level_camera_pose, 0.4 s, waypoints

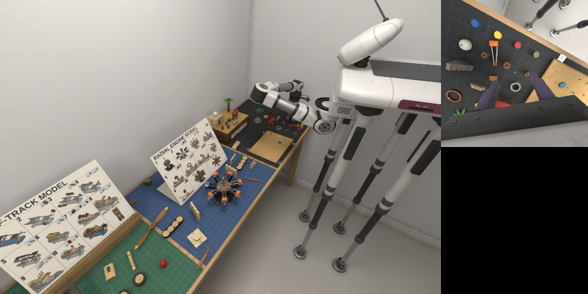R 467 845 1301, 2 100 -2, 3 -2 -100, 66. Base. Camera 965, -2 65 76, 100 3 0
R617711575502600498503498400066 B500500500

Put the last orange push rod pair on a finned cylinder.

R637718585499600498475498403066
